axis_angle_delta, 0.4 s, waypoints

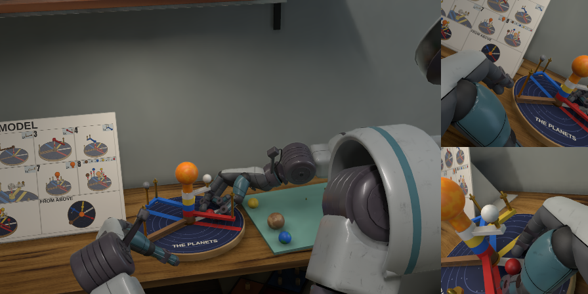R 636 357 38, -38 71 -59, 88 47 -1, 19, tips 22 30 153, 23 86 155, 9 54 93. L 418 533 103, 48 -63 -61, -82 -57 -5, 119, tips 21 14 152, 30 -130 154, 6 -130 155. Base. Camera -573 572 757, 90 -18 -40, -20 -98 -2

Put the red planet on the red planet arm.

right position: 0.0 0.1 -0.1; rotation: 0.08 -0.99 -0.11 0.1; gripper: 0.9; thumb: -0.1 0.6 0.0; index: 0.1 -0.8 0.0; middle: 0.0 0.0 0.0
left position: 0.0 0.0 0.0; thumb: 0.0 0.0 0.0; index: 0.0 0.0 0.0; middle: 0.0 0.0 0.0
base: 0.0 0.0 0.0
